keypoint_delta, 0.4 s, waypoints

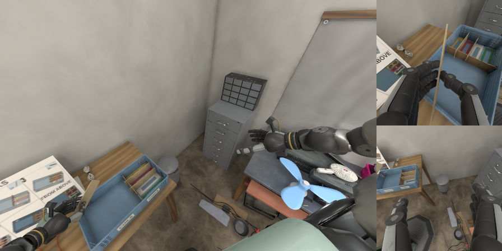R 256 410 374, -59 63 51, 70 8 71, 126, tips 0 -75 145, 23 74 147, 0 74 147, -23 74 147. L -486 636 209, 7 58 81, 98 9 -15, 0, tips 0 8 143, 23 -6 146, 0 -7 146, -23 -8 146. Base. Camera 816, 0 64 77, 100 0 0

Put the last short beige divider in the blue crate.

R500500500 L612497595524537459527535469t500479487i500514493m500512494r500512494 B500500500
